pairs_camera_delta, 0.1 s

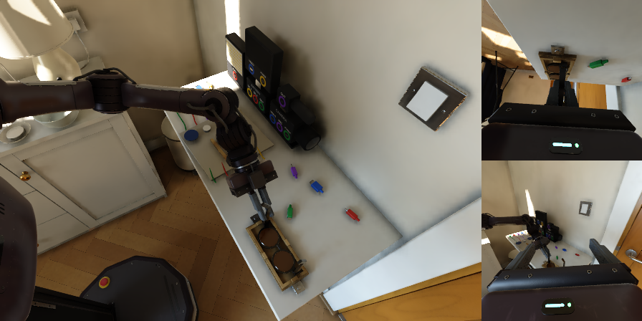R 46 213 243, 31 -72 62, 95 15 -29, 110. L 61 130 633, 38 92 14, 88 -40 27, 10. Base. Camera 662, -2 -57 -82

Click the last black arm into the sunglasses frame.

R: position x=+0 y=+0 z=+0 rotation rx=+0.0 ry=+0.1 rz=+0.0 | L: position x=+0 y=+0 z=+1 rotation rx=+0.1 ry=-0.1 rz=+0.1 grip=+20
